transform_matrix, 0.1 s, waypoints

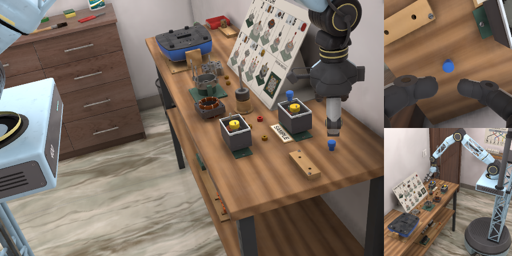R 793 11 71, 0 0 -100, 49 87 0, 23, tips 0 -24 158, 30 124 157, 0 22 160, -30 125 157. Camera 345 -730 615, 12 85 -51, 96 -24 -16
matrix: -0.874 0.486 0.004 0.793 0.486 0.874 -0.005 0.011 -0.005 -0.003 -1.000 0.071; gripper: 0.023; thumb: 0.000 -0.024 0.158; index: 0.030 0.124 0.157; middle: 0.000 0.022 0.160; ring: -0.030 0.125 0.157

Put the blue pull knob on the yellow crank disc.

matrix: -0.867 0.498 0.003 0.792 0.498 0.867 -0.004 0.011 -0.004 -0.002 -1.000 0.065; gripper: 0.022; middle: 0.000 0.022 0.161
